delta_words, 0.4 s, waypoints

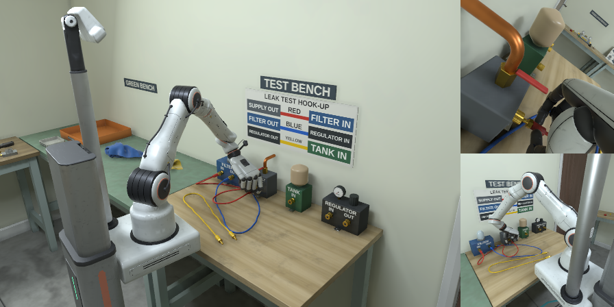R 67 836 1591, 0 100 1, 68 0 -74, 0, tips 25 51 154, 27 81 155, 9 64 89, -14 61 80, -31 59 72. Base. Camera 874, -1 37 93, 100 3 0

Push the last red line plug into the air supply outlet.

R right 9 up 3 away 10 tipaway 0 close 1t502513494i502487493m500500500r499500500l501500500 B500500500
